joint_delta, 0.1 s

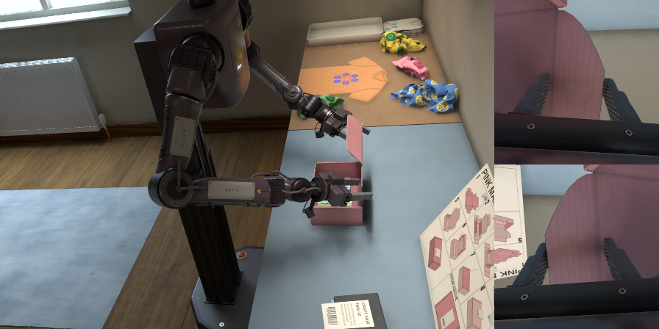R joints -15 45 -34 106 9 -2 31, 470 -149 165, 82 46 -35, -49 87 0, 64. L joints -15 43 -34 106 10 -2 29, 468 140 165, 83 -45 -34, 47 88 0, 64. Torso joints 856. Base. Camera 488 -1231 1022, -25 79 -56, 97 20 -16

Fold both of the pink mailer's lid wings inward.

R509485495491500493493500 L511487494490496496494500 B500500500
